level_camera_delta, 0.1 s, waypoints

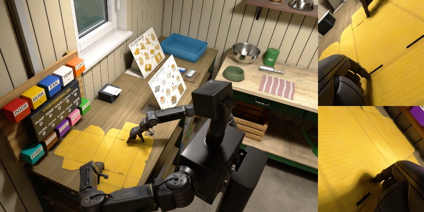R -71 1199 1090, 0 100 -1, -99 0 -12, 60, tips 13 -11 103, 12 88 104, 5 37 63, -9 34 56, -18 32 51. L -238 1197 838, 0 100 1, -12 1 -99, 56, tips 13 10 103, 13 -82 105, 5 -36 62, -9 -34 56, -18 -32 50. Base. Camera 1210, 4 64 77, 100 -6 0

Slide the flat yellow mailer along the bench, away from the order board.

R540500460500519500501t500500500i500501499m500500500r500500500l501500500 L496506488499520500497t500501500i501506501m500500500r500500500l500500500 B501501500
